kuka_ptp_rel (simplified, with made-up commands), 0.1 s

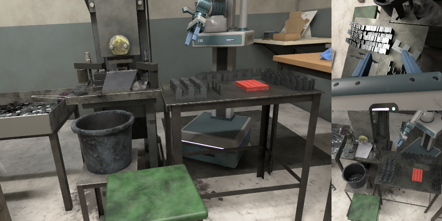R joints -42 35 -40 136 -21 -23 -103, 541 30 921, 61 -8 -79, -52 -78 -33, 63. Torso joints 552. Base. Camera 1737 572 983, -81 -49 -32, -50 87 -5

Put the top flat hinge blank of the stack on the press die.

PTP_REL {A1 1.49, A2 7.12, A3 -1.17, A4 0.54, A5 0.65, A6 -11.82, A7 -5.66}
